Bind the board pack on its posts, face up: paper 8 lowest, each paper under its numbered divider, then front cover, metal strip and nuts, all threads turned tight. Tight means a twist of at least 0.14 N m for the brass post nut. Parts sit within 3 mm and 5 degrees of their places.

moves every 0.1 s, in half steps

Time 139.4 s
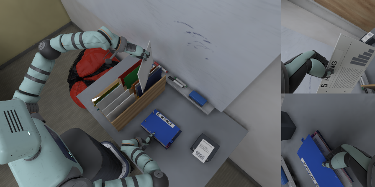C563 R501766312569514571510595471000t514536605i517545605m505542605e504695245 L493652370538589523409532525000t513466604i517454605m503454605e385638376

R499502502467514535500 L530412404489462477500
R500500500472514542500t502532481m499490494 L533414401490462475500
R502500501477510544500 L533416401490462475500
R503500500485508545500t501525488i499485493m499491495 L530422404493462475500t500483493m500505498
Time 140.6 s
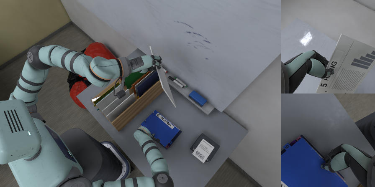C563 R500769309550568555455574450008t514530605i517551605m506549606e508683241 L505623338550579536422559480000t512466604i517455605m503453605e398617347

R479488476515500486500t499494499i500505500m499506499
R483480480517500483500t499495500i500504500m499505500
R484474478523500480500i500503500
R481470476525500477500
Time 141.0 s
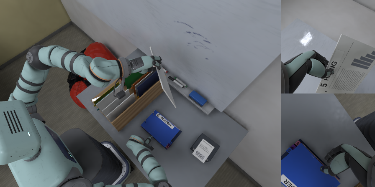C563 R496765304558551564466586462021t513523604i517557605m504556605e508685234 L505623337550579536422559480000t512466604i517455605m503453605e398617347

R483472477524500479500
R486478483519500482500 L496496499
R491486489511500491500
hold
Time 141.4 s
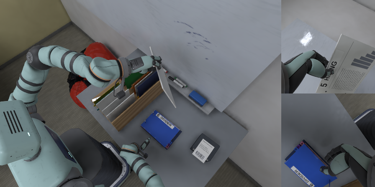C563 R493760300563535570477594474022t513522604i517557605m504556605e508688228 L505623337550579536422559480000t512466604i517455605m503453605e398617347

hold
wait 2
R497496500
hold
R496496502 L494496500
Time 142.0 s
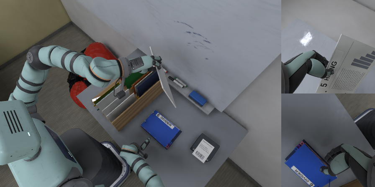C563 R493760300563535570477594475022t513522604i517557605m504556605e508688228 L505623337550579536422559480000t512466604i517455605m503453605e398617347

hold
L494498500
R497496500
hold
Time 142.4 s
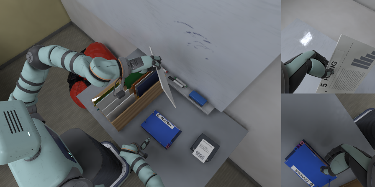C563 R493760300563535570477594475022t513522604i517557605m504556605e508688228 L505623337550579536422559480000t512466604i517455605m503453605e398617347

R500488503505502494500
R503474508512504486500
R510456516520506477500
R517438523530508465500
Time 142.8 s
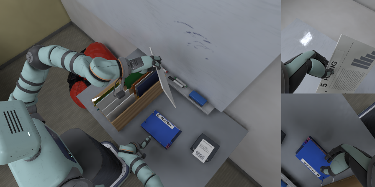C563 R495753303569518570489598486022t513522604i517557605m504556605e507689228 L505623337550579536422559480000t512466604i517455605m503453605e398617347

R519426527536510459500
R520422528535510457500
R522422530537510455500
R522424530537512452500
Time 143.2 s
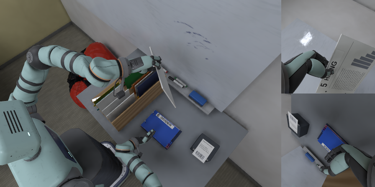C563 R500737309573481566516598510022t513522604i517557605m504556605e506695229 L505623337550579536422559480000t512466604i517455605m503453605e398617347

R522424530534512452500e493524529
R523422531532510451500
R525420532531510450500
R525420532529512448500
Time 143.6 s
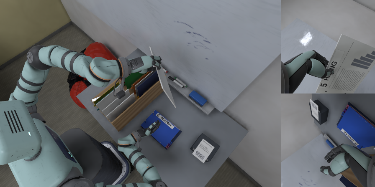C563 R507717316561437548556577531022t513522604i517557605m504556605e504699236 L505623337550579536422559480000t512466604i517455605m503453605e398617347

R525420532528512450500
R525420532526510449500
R526420531522510448500e501478544
R526420531521510449500e502470547
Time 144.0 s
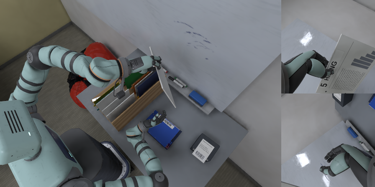C563 R511701322538413531580547536022t513522604i517557605m504556605e504697244 L505623337550579536422559480000t512466604i517455605m503453605e398617347

R529418531521510449500
R529418531519510448500
R529416531516512445500
R527416529515512447500
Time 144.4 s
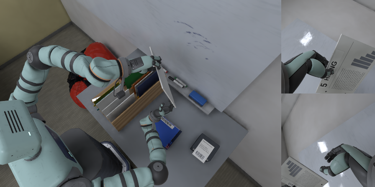C563 R518681329495401514595500532022t513522604i517557605m504556605e504691254 L505623337550579536422559480000t512466604i517455605m503453605e398617347

R526416528512510450500 Lt502483493m501506496
R522416527510510453500
R510420522509508463500e490460542
R495428514506504478500 Le500498497
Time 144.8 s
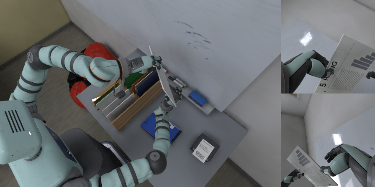C563 R521664334464407507591467525022t513522604i517557605m504556605e502683263 L505623337550579536422559480000t512466604i517455605m503453604e398617347

R485438508499502492500
R480448501
R483462501500500500500t500506500i500496500m499496500
R487474502
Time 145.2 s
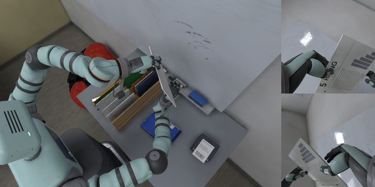C563 R518655335463408508591465524021t513523604i517556605m504555605e503675263 L505623337550579536422559480000t512466604i517455605m503453604e397616347

R492484501i500495500m500495500
R494492500t500505500i500495500m500495500
Rt500504500i500495500m500495500
Rt500504500i500495500m500495500
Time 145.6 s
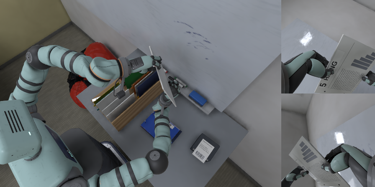C563 R518653335463408508591465524006t513530605i517549605m503548605e503674263 L505623337550579536422559480000t512466604i517455605m503453604e397616347

Rt500505500i500495500m500495500
Rt500505500i500495500m500495500
Rt500501500i500495500m500499500
Rt501507497i500496498m500498498
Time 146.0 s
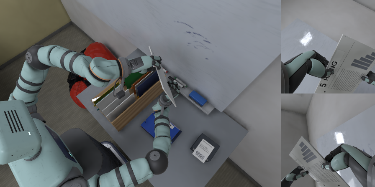C563 R518653335463408508591465524002t513531605i517545606m503546606e503674263 L505623337550579536422559480000t512466604i517455605m503453604e397616347

Rt502519491i499489494m501494496
Rt504530484i499483490m501490494
Rt504530484i499481490m501490495
hold
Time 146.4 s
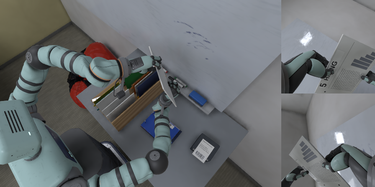C563 R518653335463408508591465524000t513534604i517545605m504545605e503674263 L505623337550579536422559480000t512466604i517455605m503453604e397616347

hold
Rm499489494
R496498499
Lt502483493m500505498
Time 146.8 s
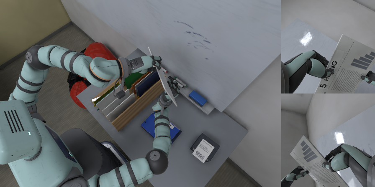C563 R518653335463407508591465524000t513534604i517545605m501545605e503674263 L505623337550579536422559480000t512466604i517455605m503454604e397616347

hold
hold
Lt501491497i500505498m501503499
Lt500501500i500501500m501500500
Li500499500m500499500
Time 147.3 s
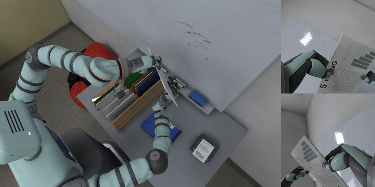C563 R518653335463407508591466524000t513534604i517545605m501544604e503674263 L505623337550579536422559480002t512468605i517454606m503453605e397616347

Lt500501500i500498500m500498500
Lt500501500i500498500m500497500
Lt500502500i500497500m500497500
Lt500506500i500495500m500495500
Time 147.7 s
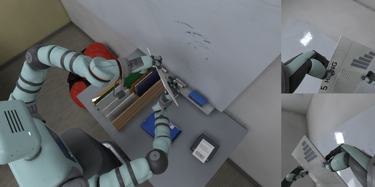C563 R518653335463407508591466524000t513534604i517545605m501544604e503674263 L505623337550579536422559480006t512469605i517452606m503450605e397616347

Lm500497500
hold
Rt502528484
L491490498t501500500
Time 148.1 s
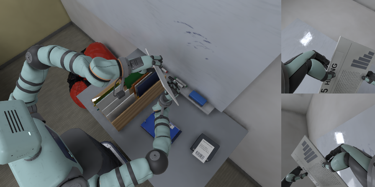C563 R518653335463408508591465524000t513534604i517545605m501544604e503674263 L505623337550579536422559480014t512475605i517447606m503447605e397616347

L482476490
R493504496498498506500 L468472488500502500500
R488522489497496516500 L453480490500508503500
R482546484493494529500 L438510504502514504500
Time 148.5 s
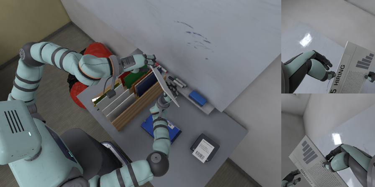C563 R517657334471405509593474527000t513535604i517545605m501544604e504675261 L498619335551579534420558484014t513474605i517447606m503447605e393613349

R477568480490490542500i499480489 L426552523502522507500
R474582478488488550500 L423584536503526508500
R473586476486488552500e504546469 L423598542505528510500
R474588475485488551500e502542470 L422602541505530510500
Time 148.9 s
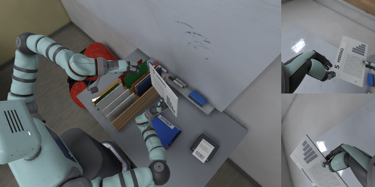C563 R513677329508402518592514536000t513535604i517545605m501544604e505685253 L482638343553581527416554502014t513474605i517447606m503447605e377620368

R474588472482490551500e499542467 L422602538505530510500e421556572
R474586472481490549500e498540466 L422602538506528511500
R475586470479488548500e498534466 L423604536506528511500
R478590470476488548500e499528465 L425606538505528510500
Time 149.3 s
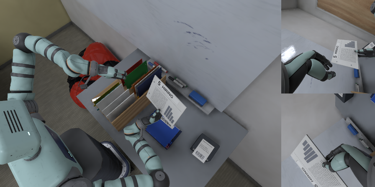C563 R509698323541416536576553537000t513535604i517545605m501544604e505693245 L465661351553583519415548523014t513474605i517447606m503447605e359632382

R480590472475488547500t501527485i499479489e499520467 L426606539506528508500
R478590473475488547500e501510469 L427606537508528507500
R480590472472490547500e502504473 L429606536508528507500
R483582474473490540500 L434596533508526507500
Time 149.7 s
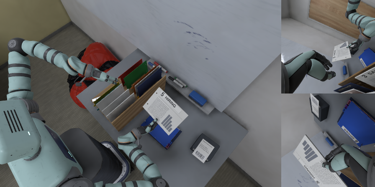C563 R505720318563445555548583528000t513534604i517545605m501544604e505696238 L449685359552584513420543543014t513474605i517447606m503447605e341644386

R486568480477492533500 L446578525505522507500
R489556482481492528500 L456566520503518505500
R490558481479492527500 L457566521507516504500
R489568479474492530500 L449578525509520502500
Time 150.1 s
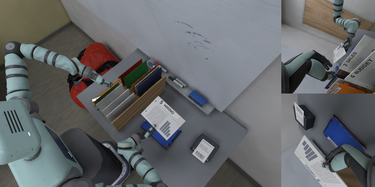C563 R503733315568467565529594518000t513534604i517545605m501544604e506695234 L440699364551585509425539553014t513474605i517447606m503447605e332648386

R486574480472492532500e505482497 L441588528507522504500
R488570484478492526500 L445588526506520502500
R494564489486494517500 L456584520506518502500
R498548493493498508500 L474566509504512501500
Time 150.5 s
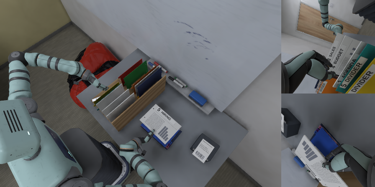C563 R501752312569492572509600502000t513534604i517545605m501544604e506694233 L428720370551586505434535567014t513474605i517447606m503447605e323667386

R498530496497500503500 L490542502
R500514497 L498520499
Rt500529484m503489494
L497498497
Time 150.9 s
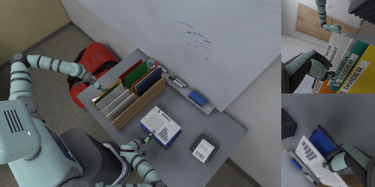C563 R501755312569494572508600501000t512534604i517544605m504544604e506696234 L428724370551586505435535568014t513474605i517447606m503447605e323671387

R498496499m502490495
Ri499481489m499493496
hold
Rt502529484i499482490m500491496 L503498497
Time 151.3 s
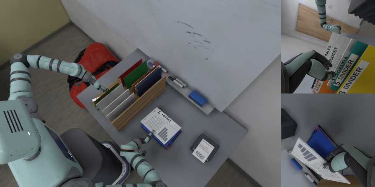C563 R501755312569494572508600501000t511534604i517543604m503546605e506696234 L428724371551586505435535568014t513474605i517447606m503447605e323671386

R501496498m501489495
L501496498
hold
hold
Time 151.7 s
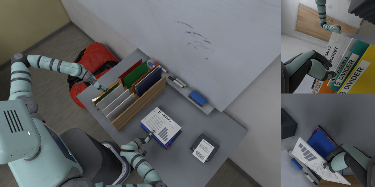C563 R501755312569494572508600501000t510533604i517543604m502545605e506696234 L428724370551586505435535568014t513474605i517447606m503447605e323671387

R500500497504498501500 L501512496
R503506497507496501500 L504526493
R504510495510492501500 L504532493
R505512494511492502500 L505532491
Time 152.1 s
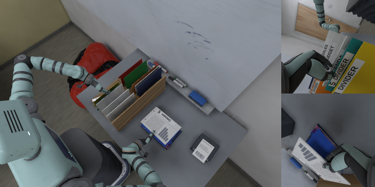C563 R501756311566491574507600506000t510533604i517543604m502545605e506696232 L429730370551586505435535568014t513474605i517447606m503447605e325675387

R504510493510492504500t504529484m502489494 L504528493
R501508496506494502500 L502538494i501504499
R502504501503496500500 L503542500i502509498e514514505
Ri499483491m500490495 L503544503i503514498e517512505
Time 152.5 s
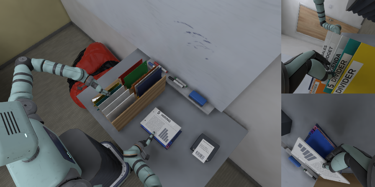C563 R501758310563487577506599512000t511533604i517543604m504545605e505697231 L429731368554584504436537567020t513474605i514435606m503447605e325678387

L504544501i504518498
R504502501 L506500502500500500500t500502500i505520497m500497500
Li506522496
Rt504530484i498482490m502489494 Lt500502500i503519495
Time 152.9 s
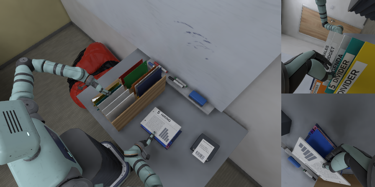C563 R502759311563488577505599511000t511533604i518543604m502545605e505697230 L431730368556583502437540566019t513476605i518443605m503445605e324680387

R498494499 Li501516496
L494512500i501514496
Rm500490495
Li501509498
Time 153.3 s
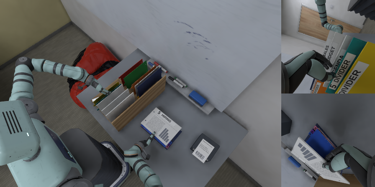C563 R502759311563488577506599511000t512533604i518543604m504545605e505697230 L431730368555583503437540566017t513476605i518449604m503444605e324678387

hold
Li500506499
hold
Li500505499
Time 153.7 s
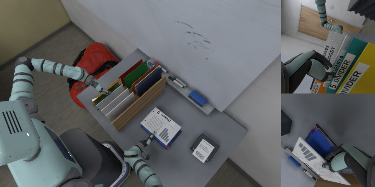C563 R502759311563488577506599511000t512533604i518543604m503545605e505697230 L430730368555583504436539566017t513476605i518449604m503444605e324678387

Rt505530483i498482490m502489494 Li501504499
hold
Rm500491495 Li501504499
Rm497494497
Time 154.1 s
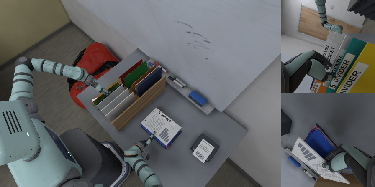C563 R502759311563488577506599511000t512533604i518543604m506545604e505697230 L430730368555583503436539566019t513476605i518446605m503444605e324678387

Lt500498500i501504500m500502501
Rm499491496 L497508500t500496499i500502500m501500500
L497500500t501490497i500506498m500502499
L495494503503500505500t500499500i500504500m500502500
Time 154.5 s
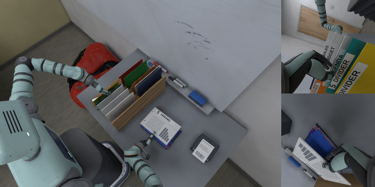C563 R502759311563488577506599511000t512533604i518543604m503545605e505697230 L430730369554584504436539567012t513470603i517446605m503446605e324678387

Rm501490495 L491490508503500508500t500502501i501504500
L488490508505500510500
L488492508505500507500i500501500
L493494505503500503500i500499500
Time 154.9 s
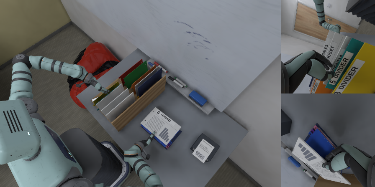C563 R502759311563488577506599511000t512533604i518543604m504545605e505697230 L428729371550587506434533567013t513474605i518448605m503447605e324673387

L497496500502500501500
L498498499i500499500
hold
hold
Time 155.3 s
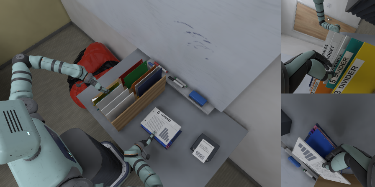C563 R502759311563488577506599511000t512533604i518543604m504545605e505697230 L428729371549587506434533568014t513474605i518447605m503447605e324672387

Rt506530483i499483490
L497498497
hold
hold
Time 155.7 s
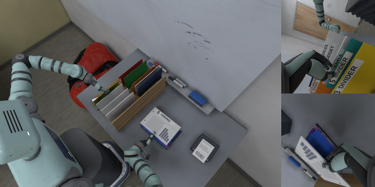C563 R502759311563488577506599511000t513534604i517544604m504545605e505697230 L427729371549587506434533568014t513474605i518447605m503447605e324672387

hold
R498496499500500497500 L501508496
R498496499500500494500 L504516493500500497500
R498498499501502493500 L508514491
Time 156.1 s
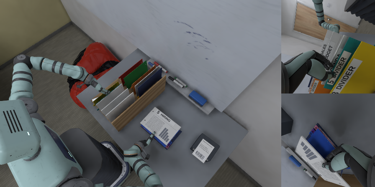C563 R502758311563486577508599511000t513533604i517544604m504545604e505697231 L428732370550586506434533568014t513474605i518447605m503447605e324674387

R497498500499502492500 L509510489498500499500
R497496500499502492500 L508512491
L502518494
R498496499500500497500 L501518496
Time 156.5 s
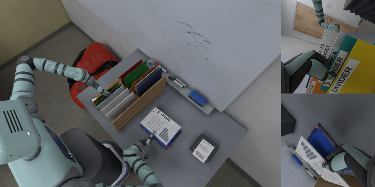C563 R502758311563484576513599510000t513533604i517544604m504545604e505699231 L430735369551586506434534567014t513474605i518447605m503447605e326677388

R498498499501500498500 L500516497
L497508497e504504501
Le504498501
Rt506530483i500483492m500491496
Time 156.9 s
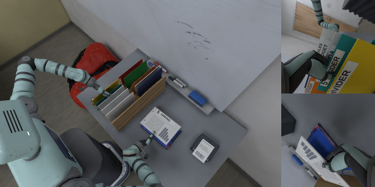C563 R502758311563483576513599511000t513533604i517544604m504545604e504699231 L430737369551586506435534567014t513474605i518447605m503447605e327679388

Lt500497500i500503500m500503500
Lt500494500i500505500m500505500
Li500505500m500505500
Lt500494500i500506500m500506500
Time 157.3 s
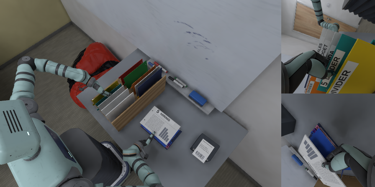C563 R502759311563483576513599511000t514534604i516545605m504544605e504699231 L430737369551586506435534567006t513470605i518451606m503451606e327679388

Lt500495500i500506500m500506500
Lt500495500i500506500m500506500
L500498497t501494497i499504498m500502498
Lt501487494i499506496m501504496
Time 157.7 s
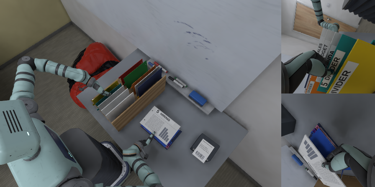C563 R502758311563483576513599511000t514534604i516545605m504544605e504699231 L430737369551586506435534567000t513467605i518456605m503454606e327678388

Lt502481491i499509495m501505496
Lt502483493
Lm500507497
hold
Rt504530483i500482490m500492496
hold
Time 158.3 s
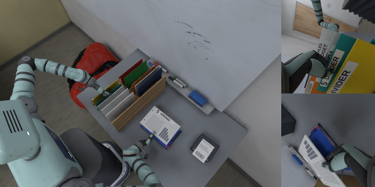C563 R502758311563483576513599511000t514534604i516545605m504544605e504699231 L430737369551586506435534567000t512465604i518456605m503454605e327679388

hold
hold
hold
hold
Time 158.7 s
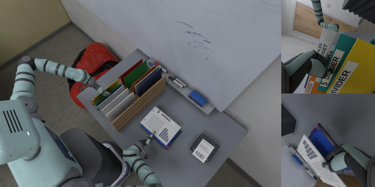C563 R502759311563483576513599511000t514534604i518544604m504544605e504699231 L430737369551586506435534567000t512465604i518456605m503454605e327679388

R498496499
hold
hold
R498496499498500496500 L500482497506500505500
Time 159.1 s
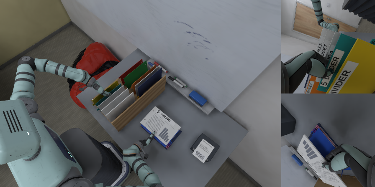C563 R502758311563483576514599510000t514534604i518544604m504544605e504699231 L430737369550586506434533568000t512465604i518456605m503454605e327679388

R498496499497500495500 L501464496515500513500
R500496497495500493500 L504442493521502521500
R500498497492500491500e500502503 L505422491526500525500e541386499
R500498497494500492500 L502402494524498524500e523406489
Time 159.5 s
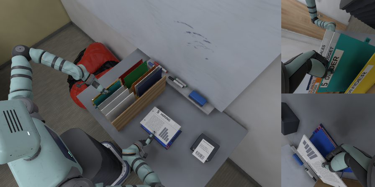C563 R502758311562484577519598506000t514534604i518544604m504544605e504700232 L430724368536591521431511572000t513465604i518456605m503455605e334658389

R498496499497500495500 L501390496520498520500e508430485
R498500499498500496500 L500386497511500512500e496444483
R498506499 L500388497505500504500
R498504499 L500408497
